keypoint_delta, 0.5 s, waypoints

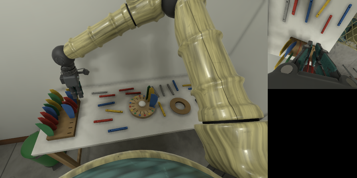R -309 511 443, -5 100 -7, 28 -5 -96, 12. Base. Camera 730, 0 73 69, 100 0 0

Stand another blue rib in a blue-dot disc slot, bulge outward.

R433519478499499502492499500 B500500500
